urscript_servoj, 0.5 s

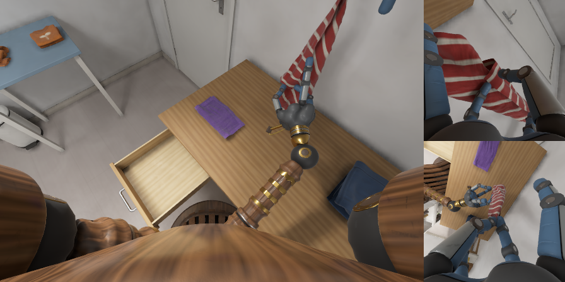R joints 61 117 -72 97 120 -103 111, 622 -319 1387, -1 0 -100, 38 -92 0, 0, tips 0 -2 177, 115 0 177, 10 7 182, -116 0 177. L joints 73 -29 -123 92 -101 -46 -22, 597 -309 1058, 100 -2 3, 3 100 0, 30, tips 0 25 179, 145 0 159, 0 -24 179, -146 0 158. Torso joints 368. Base. Head 0 63. Camera 98 -5 1592, 45 0 -89, 0 -100 0
servoj([1.0628, 2.0473, -1.2591, 1.6885, 2.0957, -1.7914, 1.9415]) # right
rq_move(255) # right
set_thumb([0.000, -0.002, 0.177]) # right
set_index([0.115, 0.000, 0.177]) # right
set_middle([0.010, 0.007, 0.182]) # right
set_ring([-0.116, 0.000, 0.177]) # right
servoj([1.2707, -0.5052, -2.1481, 1.6072, -1.7612, -0.8082, -0.3816]) # left
rq_move(216) # left
set_thumb([0.000, 0.025, 0.179]) # left
set_index([0.145, 0.000, 0.159]) # left
set_middle([0.000, -0.024, 0.179]) # left
set_ring([-0.146, 0.000, 0.158]) # left
set_torso([0.368])
set_base([0.000, 0.000, 0.0000])
set_head([0.0017, 1.0996])

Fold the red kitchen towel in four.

servoj([1.0625, 2.0478, -1.2593, 1.6882, 2.0959, -1.7916, 1.9426]) # right
set_thumb([0.000, 0.030, 0.149]) # right
set_index([0.116, 0.000, 0.177]) # right
set_middle([0.000, -0.052, 0.130]) # right
rq_move(217) # left
set_thumb([0.000, 0.024, 0.179]) # left
set_index([0.147, 0.000, 0.157]) # left
set_middle([0.000, -0.025, 0.179]) # left
set_base([0.000, 0.000, 0.0003])
set_head([0.0040, 1.0993])
